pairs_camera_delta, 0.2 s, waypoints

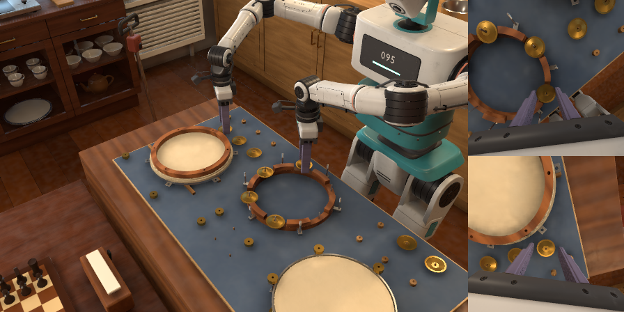R -32 -110 1611, 5 78 62, -17 -61 78, 64. L 212 20 1403, 5 78 63, 0 -63 78, 49. Base. Camera 953, -5 -78 -62

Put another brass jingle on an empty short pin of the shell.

R: position x=+1 y=+8 z=+6 | L: position x=+1 y=+10 z=+8 rotation rx=+0.1 ry=-0.1 rz=+0.1 grip=-6 | base forward=+0 left=+0 turn_left=+0.0
